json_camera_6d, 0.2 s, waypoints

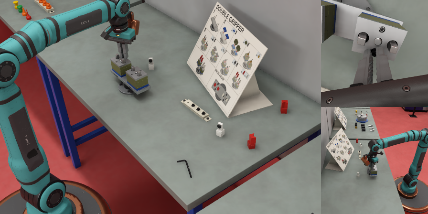R -152 -217 1913, 8 79 61, -89 -22 40, 8. Base. Camera 1119, -8 -78 -62
{"arm": {"position": [-0.152, -0.217, 1.913], "rotation": [-0.445, 0.580, -0.683, -0.892, -0.217, 0.397], "gripper": 0.008}, "base": [0.000, 0.000, 0.000]}

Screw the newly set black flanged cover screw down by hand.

{"arm": {"position": [-0.151, -0.217, 1.912], "rotation": [-0.788, 0.432, -0.438, -0.610, -0.450, 0.653], "gripper": 0.000}, "base": [0.000, 0.001, 0.000]}
